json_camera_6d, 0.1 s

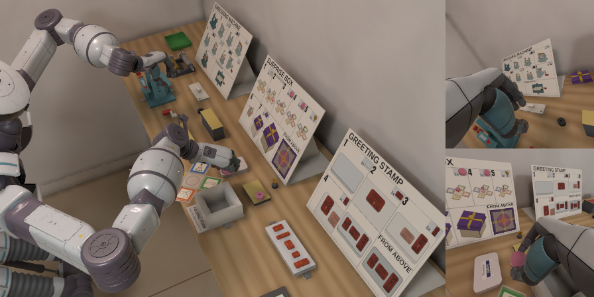R 12 62 1586, 26 42 87, 94 12 -33, 20, tips 22 30 153, 22 86 155, 9 55 79. L -219 -282 1886, 36 53 77, -38 83 -40, 29, tips 20 -28 153, 33 -76 155, 10 -78 156. Camera 2011, -12 -76 -64
{"right": {"position": [0.012, 0.062, 1.586], "rotation": [0.242, -0.901, 0.360, 0.936, 0.118, -0.333], "gripper": 0.020, "thumb": [0.022, 0.030, 0.153], "index": [0.022, 0.086, 0.155], "middle": [0.009, 0.055, 0.079]}, "left": {"position": [-0.219, -0.282, 1.886], "rotation": [0.853, 0.150, -0.500, -0.382, 0.833, -0.401], "gripper": 0.029, "thumb": [0.020, -0.028, 0.153], "index": [0.033, -0.076, 0.155], "middle": [0.010, -0.078, 0.156]}}

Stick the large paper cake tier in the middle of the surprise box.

{"right": {"position": [-0.049, 0.058, 1.609], "rotation": [0.185, -0.906, 0.379, 0.957, 0.079, -0.278], "gripper": 0.005, "thumb": [0.023, 0.041, 0.151], "index": [0.024, 0.075, 0.152], "middle": [0.009, 0.055, 0.079]}, "left": {"position": [-0.218, -0.282, 1.886], "rotation": [0.853, 0.150, -0.500, -0.382, 0.833, -0.401], "gripper": 0.029, "thumb": [0.020, -0.027, 0.153], "index": [0.033, -0.076, 0.155], "middle": [0.010, -0.078, 0.156]}}
